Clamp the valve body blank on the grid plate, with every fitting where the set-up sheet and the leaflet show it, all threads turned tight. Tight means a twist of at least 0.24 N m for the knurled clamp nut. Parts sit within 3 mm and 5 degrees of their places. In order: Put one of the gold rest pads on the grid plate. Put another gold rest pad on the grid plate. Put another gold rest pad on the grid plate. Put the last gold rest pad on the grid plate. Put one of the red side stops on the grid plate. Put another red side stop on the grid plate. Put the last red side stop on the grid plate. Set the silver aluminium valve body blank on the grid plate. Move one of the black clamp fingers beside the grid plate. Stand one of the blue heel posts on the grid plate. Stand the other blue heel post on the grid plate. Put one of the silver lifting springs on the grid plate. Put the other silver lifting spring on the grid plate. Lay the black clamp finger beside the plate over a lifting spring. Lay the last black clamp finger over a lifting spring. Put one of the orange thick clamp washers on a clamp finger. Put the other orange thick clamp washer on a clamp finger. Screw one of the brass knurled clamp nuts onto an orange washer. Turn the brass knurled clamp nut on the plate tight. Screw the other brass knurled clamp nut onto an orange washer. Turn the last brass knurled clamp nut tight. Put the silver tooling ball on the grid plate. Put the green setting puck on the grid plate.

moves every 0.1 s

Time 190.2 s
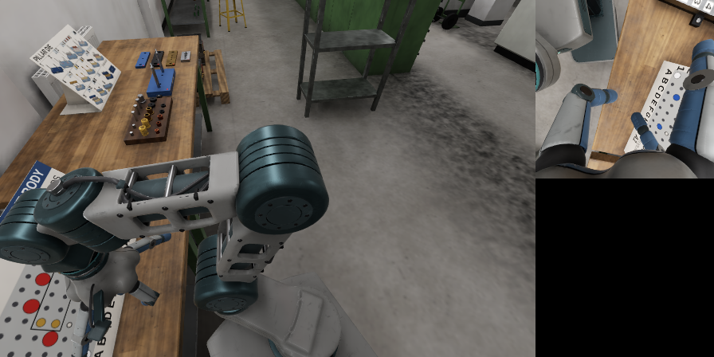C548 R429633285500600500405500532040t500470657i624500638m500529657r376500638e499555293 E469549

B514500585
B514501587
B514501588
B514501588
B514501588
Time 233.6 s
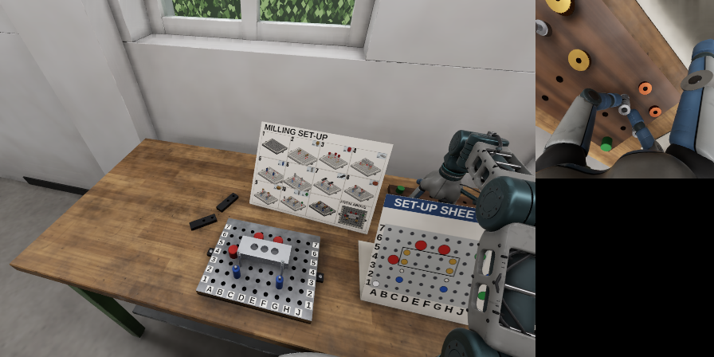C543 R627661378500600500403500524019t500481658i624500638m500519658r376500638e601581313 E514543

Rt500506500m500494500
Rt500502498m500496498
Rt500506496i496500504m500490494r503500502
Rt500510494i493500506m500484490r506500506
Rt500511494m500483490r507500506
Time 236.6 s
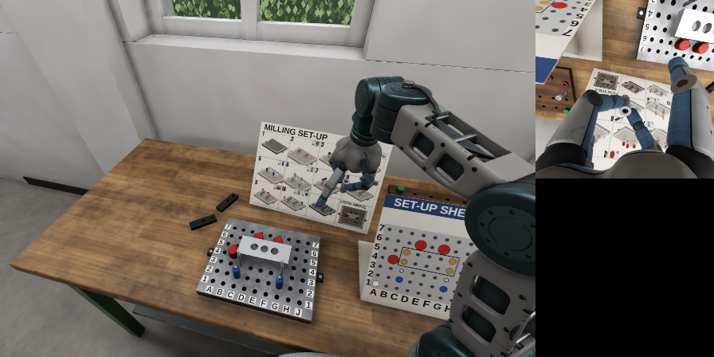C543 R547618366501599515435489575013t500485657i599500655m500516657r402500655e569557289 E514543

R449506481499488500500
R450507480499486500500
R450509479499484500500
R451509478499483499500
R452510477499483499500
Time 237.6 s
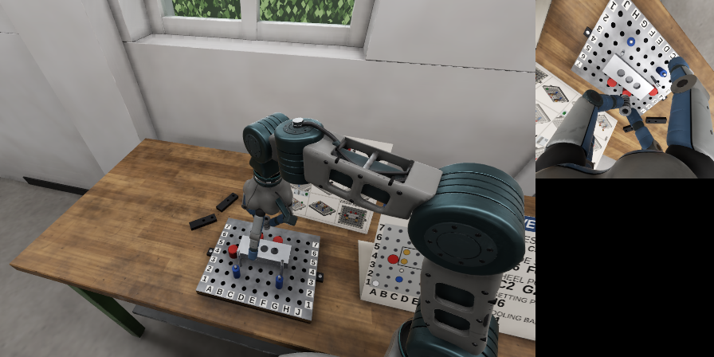C543 R494628342498600508405496530013t500485657i599500655m500516657r402500655e551559292 E514543

R462512481495494499500
R469511485495497499500
R475510489496498500500
R484511492497499500500
R491511495498500500500
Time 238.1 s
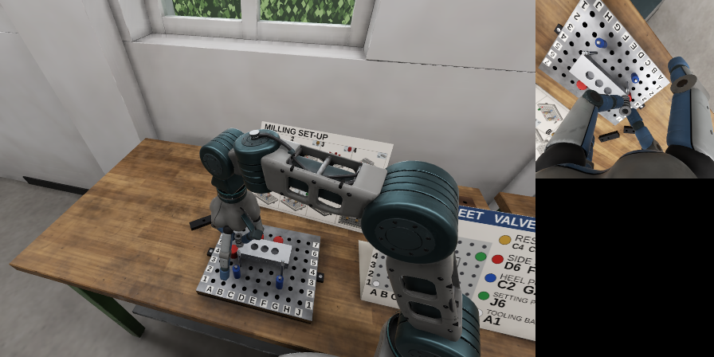C543 R478634334500600501403500523013t500485657i599500655m500516657r402500655e540562296 E514543

R496510498
R499510500
hold
hold
hold
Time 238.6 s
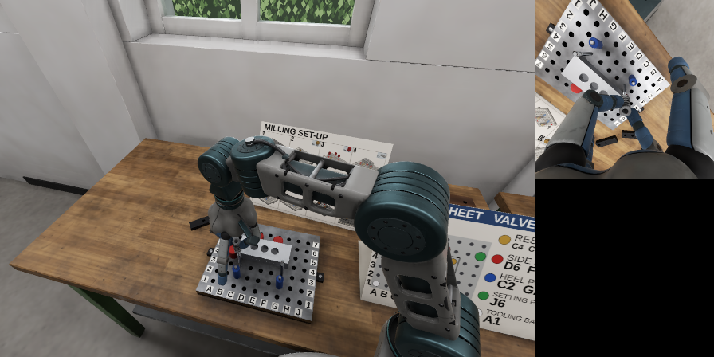C543 R477638334500600500403500524013t500485657i599500655m500516657r402500655e538563297 E514543

R500501500
Rt500509496i498500501m500483491r500500501
R501502500
R501504500
R500505500
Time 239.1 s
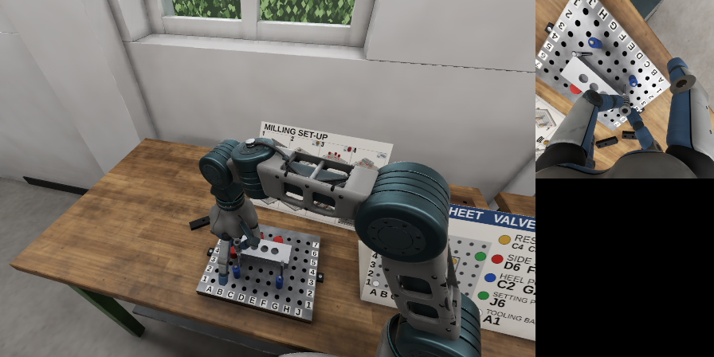C543 R477640334500600500403500524013t500484657i597500656m500516657r402500656e539563297 E514543

R500505500
R500505500
R500505500
R500503500
R500501500
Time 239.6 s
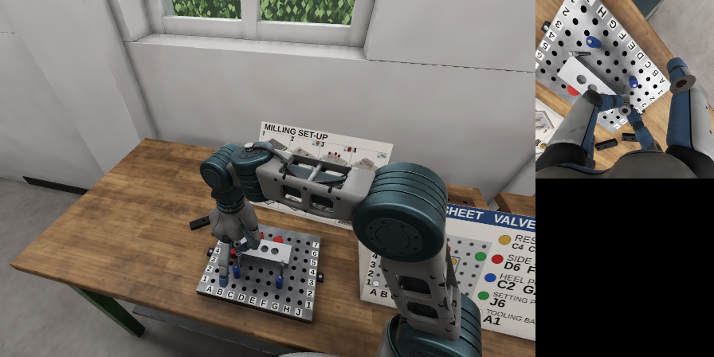C543 R477642334500600500403500524013t500484657i597500656m500516657r402500656e538564297 E514543

hold
R500500500
hold
R500502500
R500506500
R500512500
R500517500
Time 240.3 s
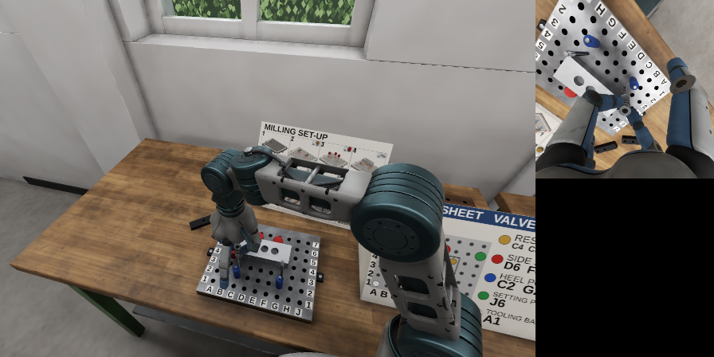C543 R477646334500600500403500524013t500484657i597500656m500516657r402500656e538564298 E514543

R500520500
R500520500
R501520500
R501520500
R500517500e497508501
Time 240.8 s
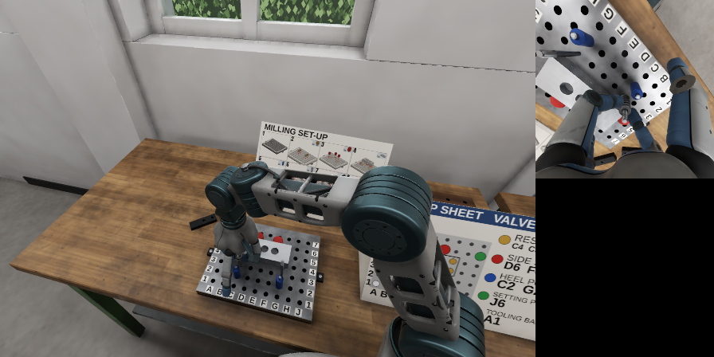C543 R477657334500600500403500524013t500484657i597500656m500516657r402500656e535566299 E514543

R500513499
R501508499
R500504500
R500502500
hold
R500500500
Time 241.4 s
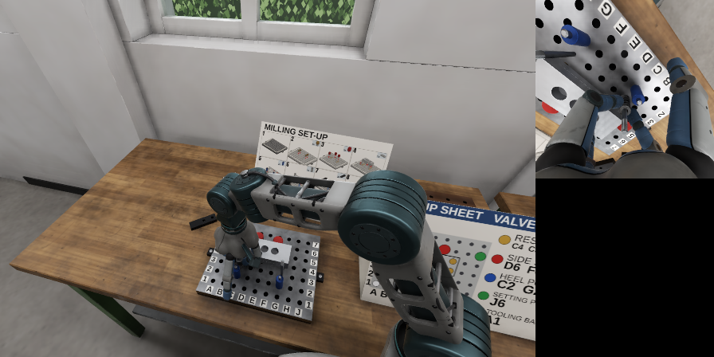C543 R477660334500600500403500524013t500484657i597500656m500516657r402500656e535568299 E514543

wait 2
Rt500505498m500492496
Rt500499500m500499500
Rt500498500m500502500
Rt500496500m500504500
Rt500495500i508500496m500506500r492500496
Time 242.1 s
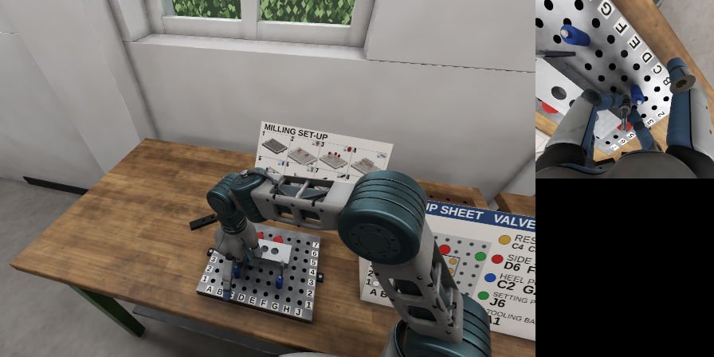C543 R477660334500600500403500524018t500481657i597500656m500518657r402500656e535568299 E514543

Rt500495500i515500492r485500491
Rt500497500i515500491r482500488
Ri514500490r484500488
Ri511500491r488500491
Ri511500492r492500494
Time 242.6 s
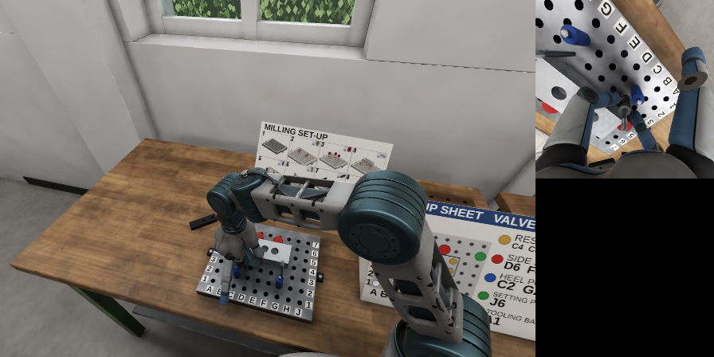C543 R477660334500600500403500524028t500476657i616500644m500523657r381500642e535568299 E514543

R500495500r495500496
R500488500
R500479500i502500498
R500471500i501500499
R500470500t500498500m500502500
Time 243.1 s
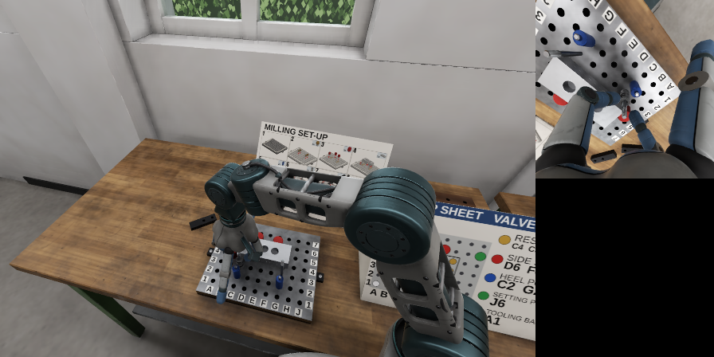C543 R477652334500600500403500524028t500476657i624500638m500523657r376500639e537566298 E514543

R501473500
R504478503
R511482508502500499500
R520485515504500499500
R530486521505500498500
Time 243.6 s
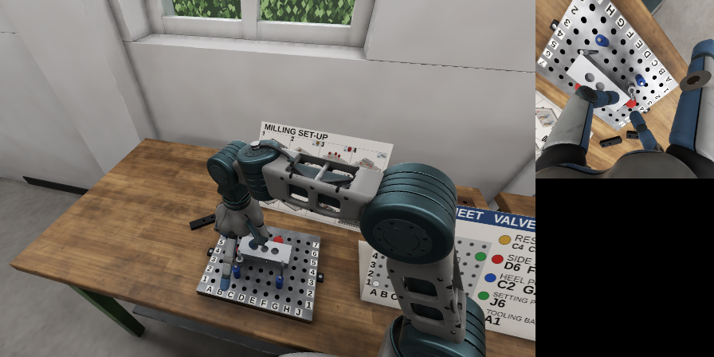C543 R482640337500600503403500524032t500475657i624500638m500525658r376500638e541563296 E514543

R537487526506502498500
R542488528507504498500
R545488528507506498500
R546487527507508498500
R547487526506511498500
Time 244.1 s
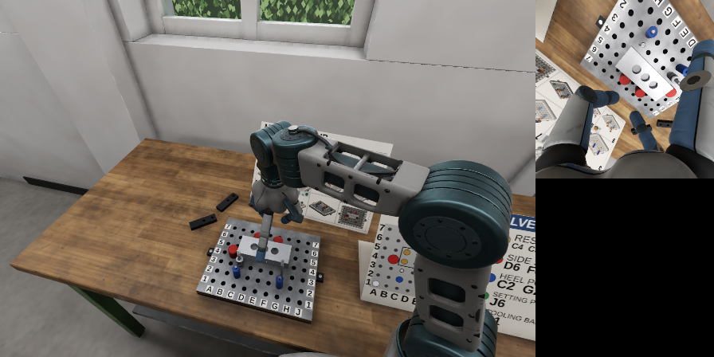C543 R504633352503599514405499531032t500474657i624500638m500525658r376500638e552559293 E514543

R548485524505514498500
R548484522505516499500
R548484521504517500500
R549483519504518500500
R550483518503518500500
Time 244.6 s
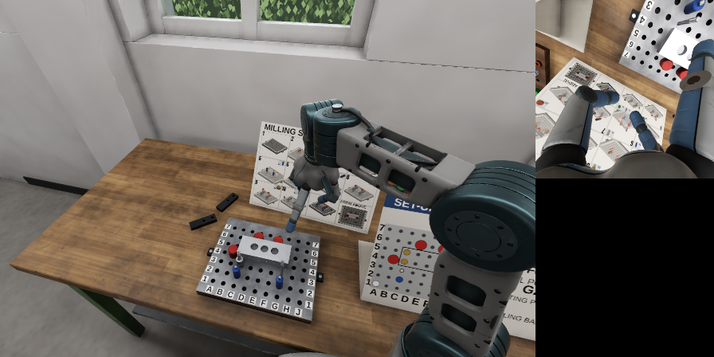C543 R530624364509598520418496557032t500474657i624500638m500525658r376500638e560557291 E514543

R550483516503517500500
R550484515503515500500
R551485513502513500500
R552486512502510499500
R553488511502506498500
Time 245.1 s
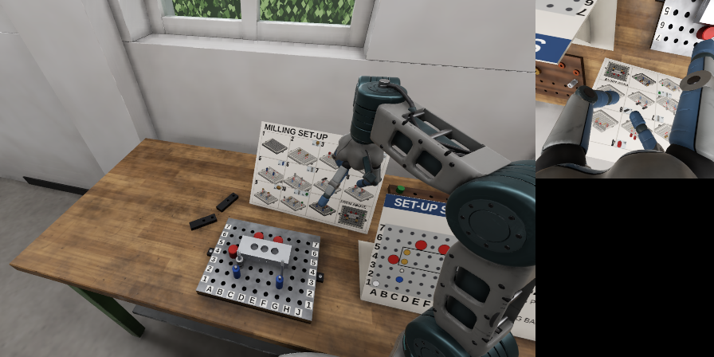C543 R557616371513597521435492576032t500474657i624500638m500525658r376500638e565556292 E514543

R553490510501503498500
R554494509500499497500
R554498509499495497500e515505508
R553503509498492497500
R553509509496488498500
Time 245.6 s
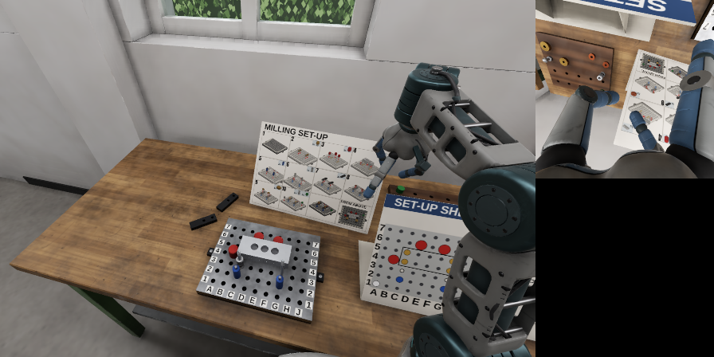C543 R586613377515597520431496573032t500474657i624500638m500525658r376500638e573558296 E514543

R548516510495485499500
R541522511494484500500
R535526510493483501500
R528530511493483502500
R523535511493483503500
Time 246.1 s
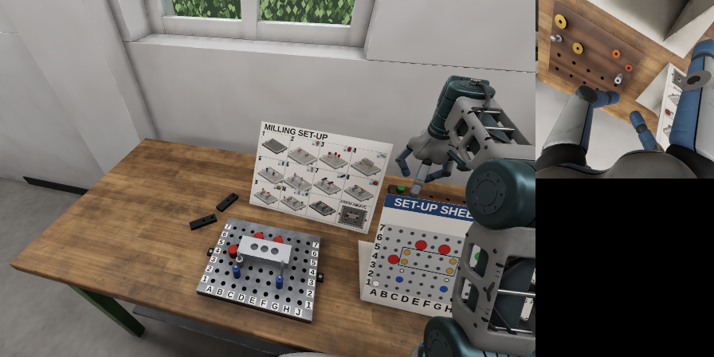C543 R607626382510599511413503549032t500474657i624500638m500525658r376500638e584565305 E514543

R520539510493484504500
R516541509493486505500
R511541508495488504500e519526518
R507537506497491503500
R504531503498495502500
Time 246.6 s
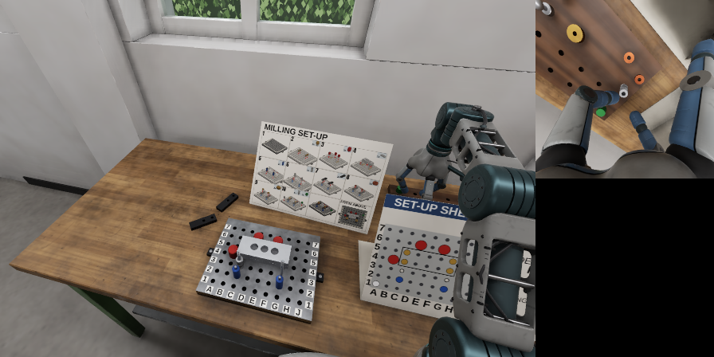C543 R615645385501600501404501527032t500474657i624500638m500525658r376500638e593578316 E514543

R501523502
R499515501500499500500
R500508500
R500504500
hold
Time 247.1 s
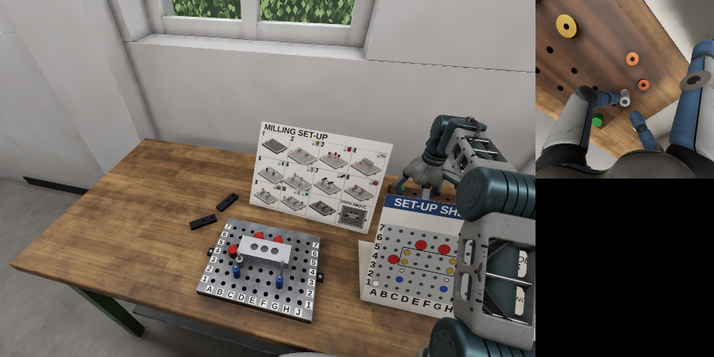C543 R615654386500600500403500524032t500474657i624500638m500525658r376500638e594580318 E514543

hold
R500500500
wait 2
R499504500
R499508500
R500510500
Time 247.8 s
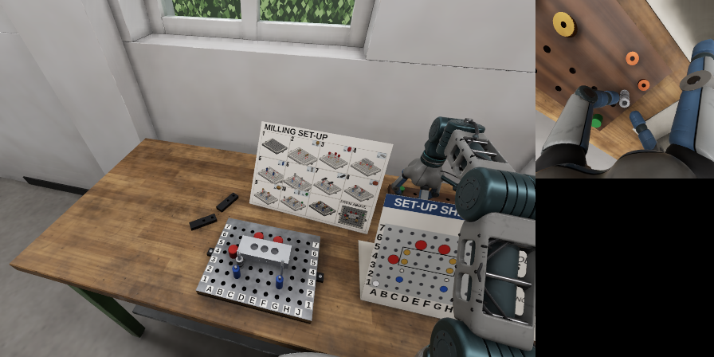C543 R615656386500600500403500524032t500474657i624500638m500525658r376500638e594580318 E514543

R500509500t500505500m500495500
R500507500
R500505500t500505500m500495500
R500503500t500505500m500495500
Rt500505500m500495500
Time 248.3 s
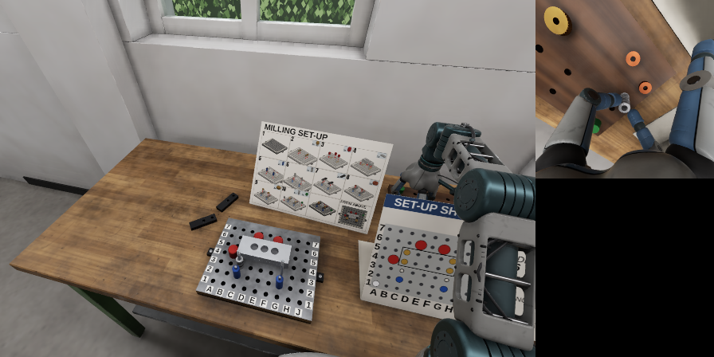C543 R615660386500600500403500524020t500481658i624500638m500520658r376500638e595581319 E514543

Rt500505500m500495500
Rt500501499m500498499
Rt500504497i498500502m500492496r501500501
Rt500508495i494500505m500486492r504500504
Rt500511495i493500506m500483491r507500506
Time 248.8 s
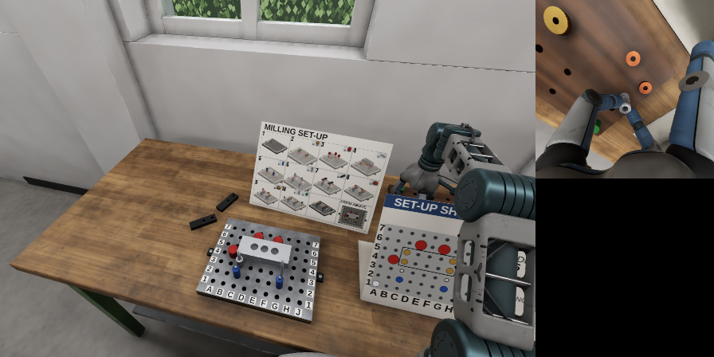C543 R615660386500600500403500524014t500483657i622500640m500517657r377500640e595581318 E514543

Ri493500506r507500506
Rt500510495i493500505r507500505
Ri493500505r507500505
R500499500i493500505r507500505
R500493500i493500505r507500505
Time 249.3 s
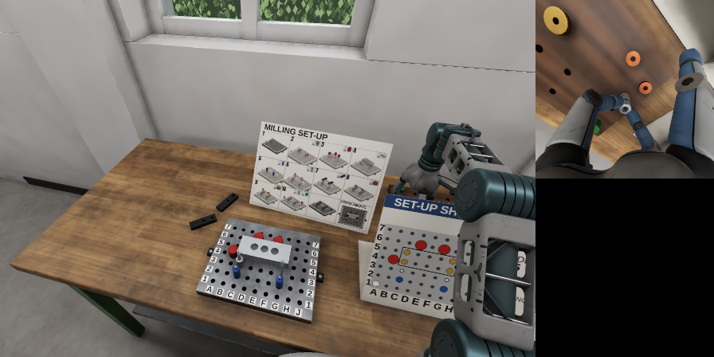C543 R615660386500600500403500524013t500484657i611500648m500516657r388500648e595581318 E514543

R499485500501501500500i493500505r507500505
R497479497501504500500
R494475493502508499500i498500501r502500501
R491470491503512499500i502500498r498500498
R488464488504514499500
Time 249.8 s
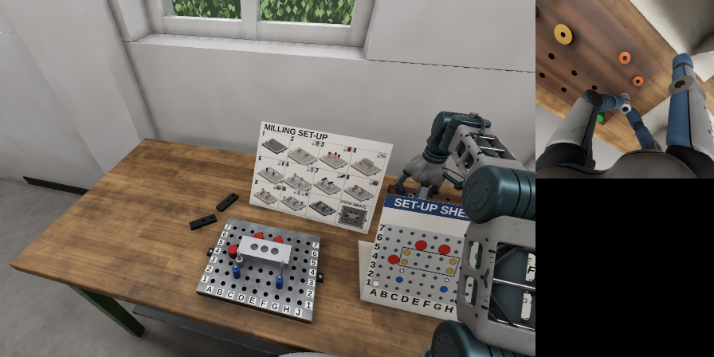C543 R613648384502600503406500534013t500484657i605500652m500516657r394500652e593575313 E514543

R484461487505516499500i498500501r502500501
R480460486505518499500i494500503r506500503
R475459486506518499500
R470460487506517500500i495500502r505500502
R463463489505516501500i495500502r505500502
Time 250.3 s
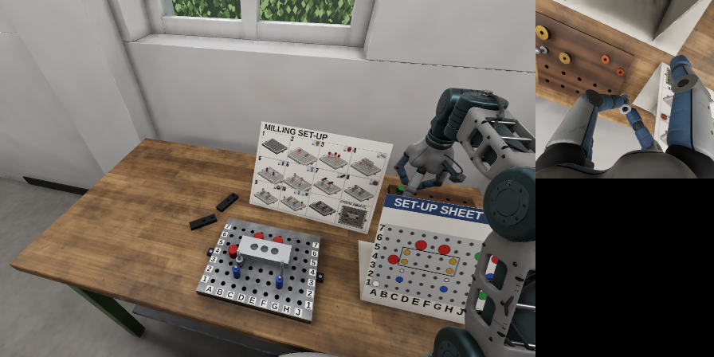C543 R601627377506599513422496562013t500484657i601500654m500516657r399500654e585562298 E514543

R457469491504513501500
R451477493503508501500
R447484493503504501500e484495489
R446490492502499501500
R446496490500494501500
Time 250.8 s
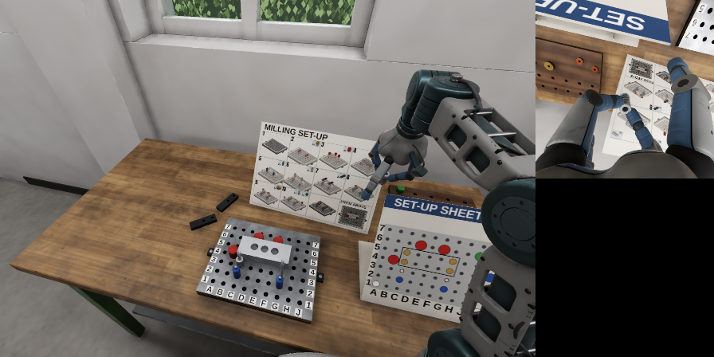C543 R575615373506598520431490571013t500484657i597500656m500516657r402500655e575558290 E514543

R446500488499490500500
R447503485499487499500
R448505481498485499500
R449507479498483499500
R450509477497482499500
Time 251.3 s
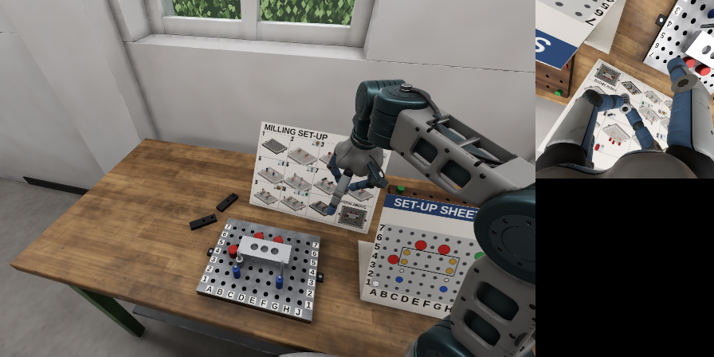C543 R547617364504598519415493553013t500484657i597500656m500516657r402500655e569556285 E514543

R452510474497483499500
R454511471496484499500
R456511469495485500500
R458512466494488500500
R462513464494491500500
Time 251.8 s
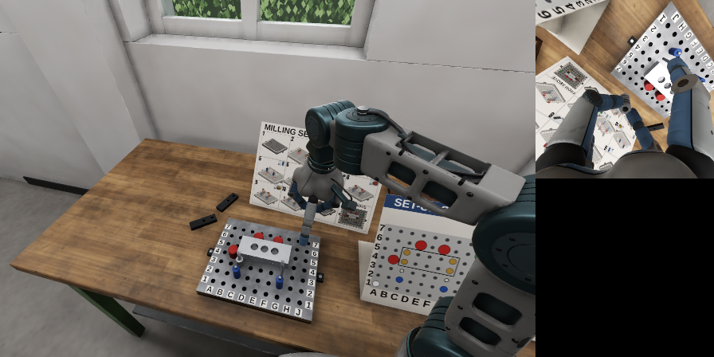C543 R522623348501599513404497528013t500484657i597500656m500516657r402500655e565555283 E514543

R466514463494494500500
R471514464493497501500
R477514468493499501500
R483514474494501501500
R489514482496502501500
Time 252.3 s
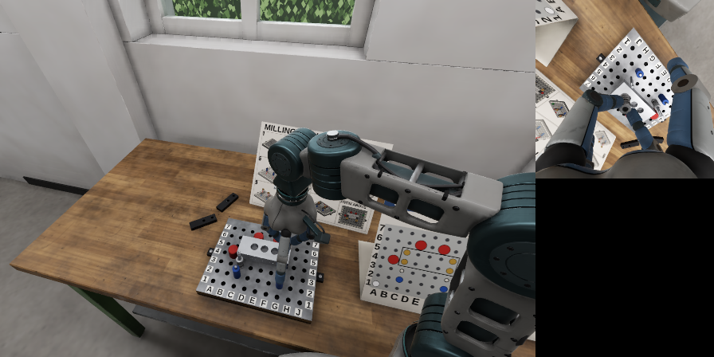C543 R508631330501600502403500522013t500484657i597500656m500516657r402500655e563555283 E514543

R494514489497502501500
R498513495
R500511499499500500500
R500506500
hold
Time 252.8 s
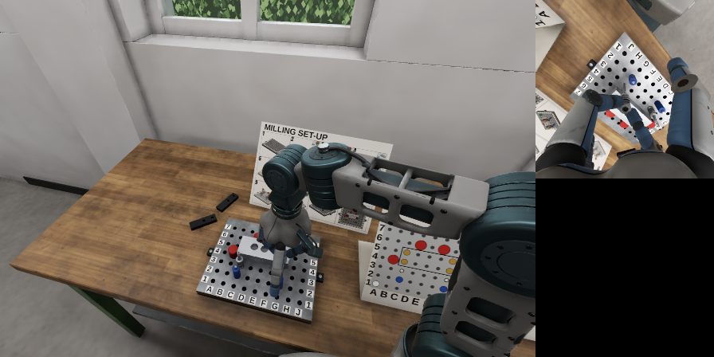C543 R506637327501600500403501524013t500484657i597500656m500516657r402500655e561555284 E514543

hold
hold
R501501501
R501502501
R500503501
R500504500
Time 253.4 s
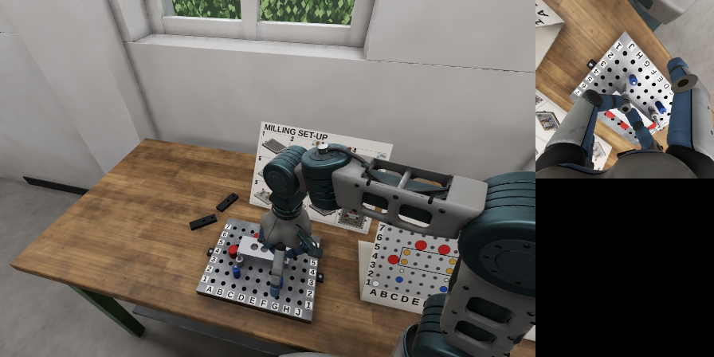C543 R506638327500600500403500524013t500484657i597500656m500516657r402500655e561556284 E514543

R500505500
R500505500e499504498
R500505500
R501504499
R500503500
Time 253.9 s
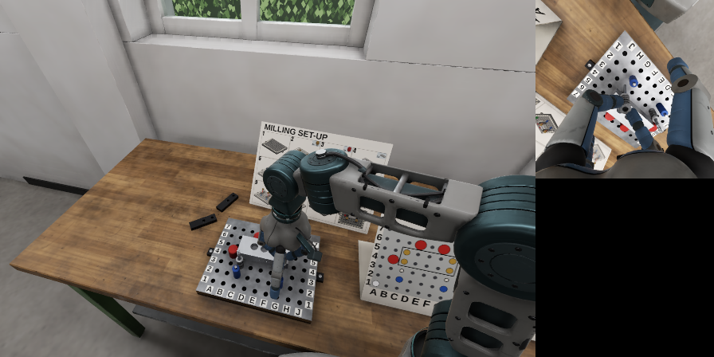C543 R506641327500600500403500524013t500484657i597500656m500516657r402500655e561557284 E514543

hold
hold
hold
R500504500
R500509500
R500515500t500509496m500483491
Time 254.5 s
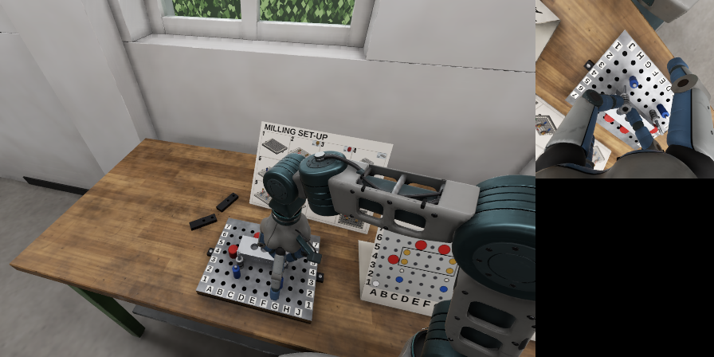C543 R506643327500600500403500524013t500484657i597500656m500516657r402500655e560557284 E514543

R500518500
R500520500
R500520500
R500520500
R500519500
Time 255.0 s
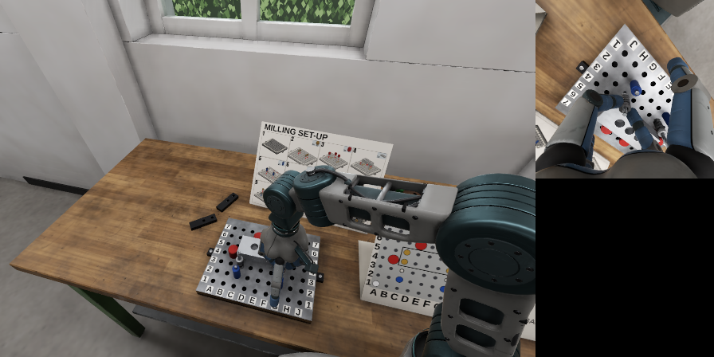C543 R506654327500600500403501524013t500484657i597500656m500516657r402500655e557558287 E514543

R500515500
R500510500
R500506500
R500503500
R500501500
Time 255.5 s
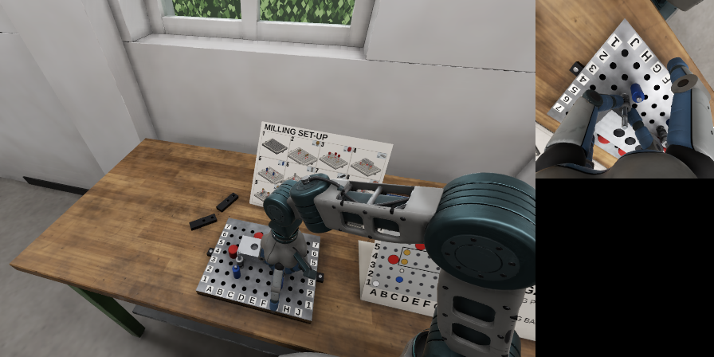C543 R506659327500600500403501524013t500484657i597500656m500516657r402500655e556559288 E514543

hold
hold
Rt500507497m500488494
Rt500502499m500496498
Rt500499500m500501500
Rt500497500m500503500
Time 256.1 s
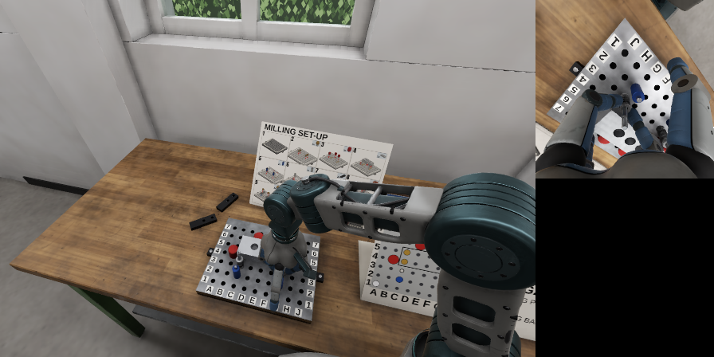C543 R506659327500600500403500524017t500482657i597500656m500518657r402500655e556559288 E514543

Rt500495500m500505500
Rt500494500i512500493m500506500r488500494
Rt500496500i518500490m500504500r482500489
Ri516500490r485500491
Ri512500491r487500490
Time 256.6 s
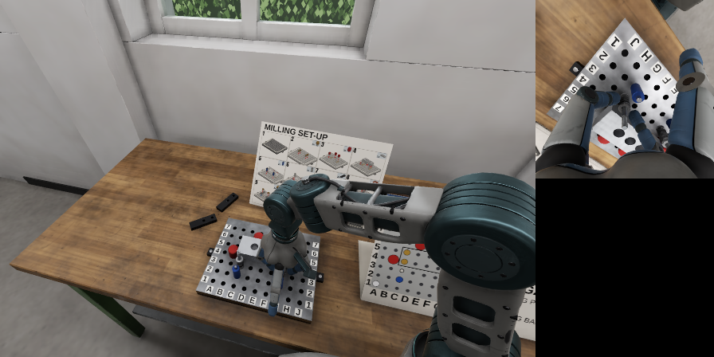C543 R506659327500600500403500524028t500476657i614500646m500523657r386500646e556559288 E514543

Ri511500492r491500493
R500499500i507500495r493500494
R500494500i505500496r496500497
R500488500i502500498r497500498
R500480500i502500498
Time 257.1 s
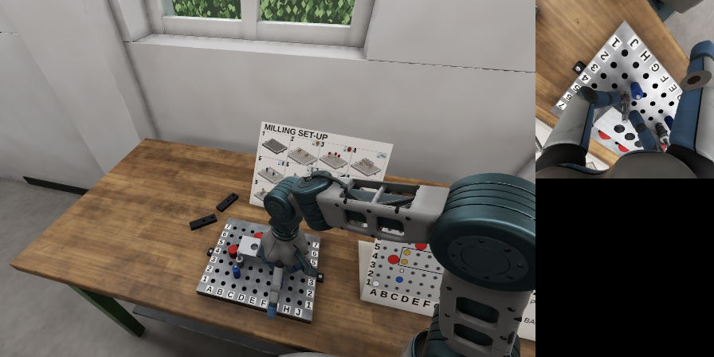C543 R506655327500600500403500524028t500476657i623500639m500523657r377500639e557559287 E514543

R500474500r498500499
R500472500
R501472500t500494500m500506500
R500476500
R500481500
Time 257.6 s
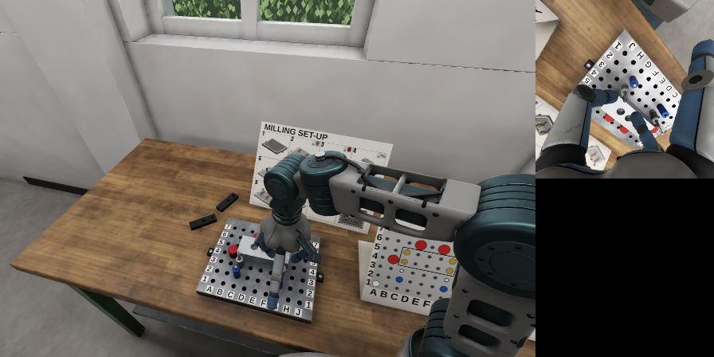C543 R506641327500600500403500524038t500471657i624500638m500528657r376500638e561556284 E514543

R500489500
Rm500501500
hold
hold
R499500501
R497500503500501500500
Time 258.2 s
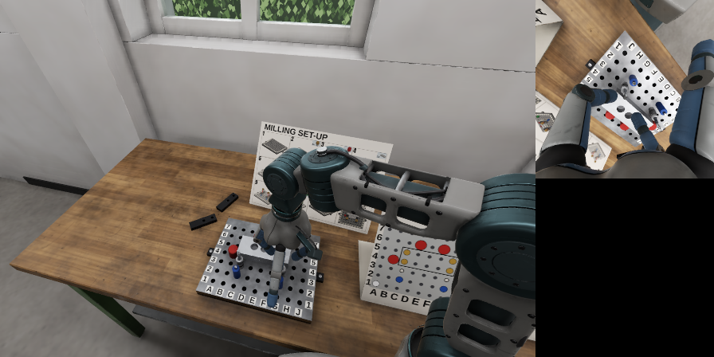C543 R506639327500600500403500524040t500470657i624500638m500529657r376500638e561556284 E514543

R494501508500503500500
R490502514500505500500
R485503520500506500500
R480504525500507500500
R475506529500509500500e474506526
